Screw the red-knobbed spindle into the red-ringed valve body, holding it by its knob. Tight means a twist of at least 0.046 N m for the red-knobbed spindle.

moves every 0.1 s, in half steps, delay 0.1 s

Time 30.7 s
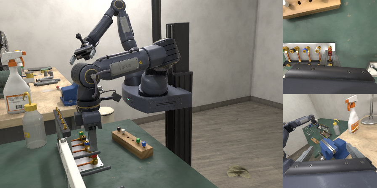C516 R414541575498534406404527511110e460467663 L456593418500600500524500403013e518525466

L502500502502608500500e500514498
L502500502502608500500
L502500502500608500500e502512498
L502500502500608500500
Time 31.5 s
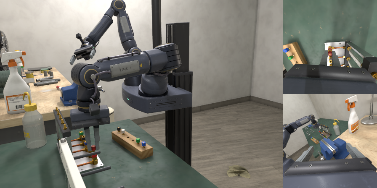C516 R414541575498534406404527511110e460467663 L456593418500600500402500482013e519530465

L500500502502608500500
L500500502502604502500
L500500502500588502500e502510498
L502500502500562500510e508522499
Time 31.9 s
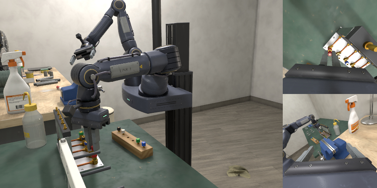C516 R414541575498534406404527511110e460467663 L456593418500600500417500556013e519531465

L502500502500532500508
hold
hold
L502500502500500500500
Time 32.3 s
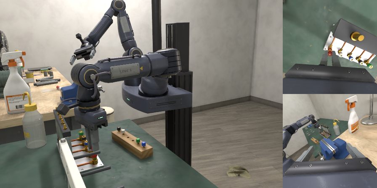C516 R414541575498534406404527511110e460467663 L456593418500600500431500572020e519534464

hold
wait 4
L499496504
hold
hold
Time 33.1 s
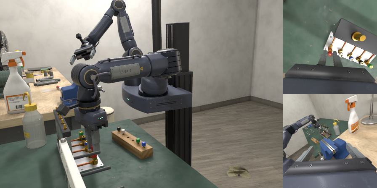C516 R414541575498534406404527511110e460467663 L456594418500600500431500572021e519534464

L500498502
hold
L500498502500496500500
L500498502500478500500e500506500
L502498502500454500500
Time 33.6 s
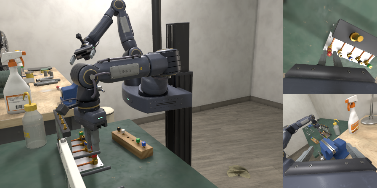C516 R414541575498534406404527511110e460467663 L456593418500600500430500572021e519534464

L502498502498426500500
L500496502498404500500e502496502
L501496504500394500500
L502498502500392500500
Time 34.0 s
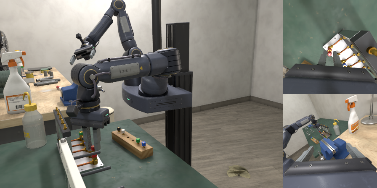C516 R414541575498534406404527511110e460467663 L456593418500600500404500528021e519533464

L502498502498394498500e498496500
L502498502498392498500
L500498502500392500500
L500496502500392500500e498494502
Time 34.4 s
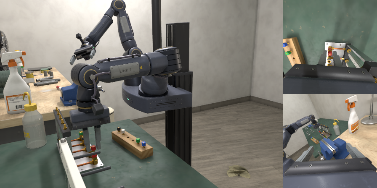C516 R414541575498534406404527511110e460467663 L456594418501600500419500442021e519531465

L501496504500390500500
L502498502498394500500e500496500
L500496502498394500500
L500498502500392500500
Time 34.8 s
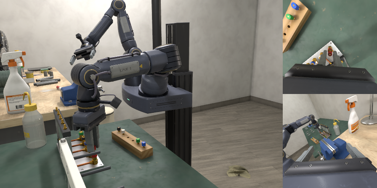C516 R414541575498534406404527511110e460467663 L456593418500600500477500403021e519530465

L501498504500392500500e496494501
L502496502500392500500
L502498502500390500500e496496501
L500496502500394498500
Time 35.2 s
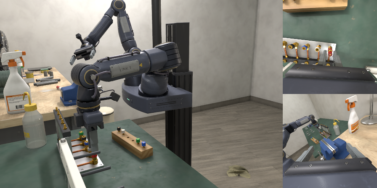C516 R414541575498534406404527511110e460467663 L456593418500600500555500416021e518528465

L501498504500394500500e496492501
L500496502498390500500
L502498502498392500500e500492502
L500498502500392500500
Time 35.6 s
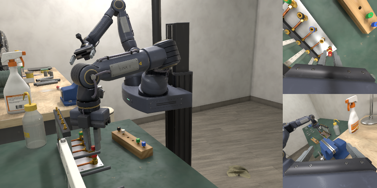C516 R414541575498534406404527511110e460467663 L456593418500600500598500481021e518526466

L502498502500394500500e498494502
L502496502498392500500
L503498504500390500500
L501496504500392500500e496492503
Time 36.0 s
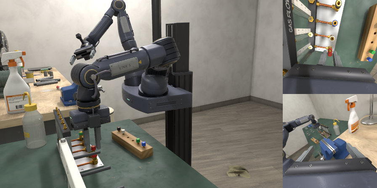C516 R414541575498534406404527511110e460467663 L456593418500600500581500558021e517524466

L500496502498394498500
L500498502500392498500
L500498502500394500500e494492503
L502498502498398500500
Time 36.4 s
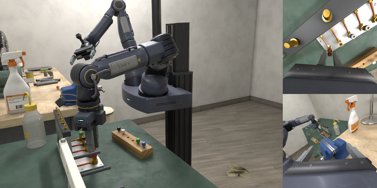C516 R414541575498534406404527511110e460467663 L456593418501600501513499599021e515521467

L502498502498416500500
L500496502498438500500
L500498502500466500500e500502500
hold
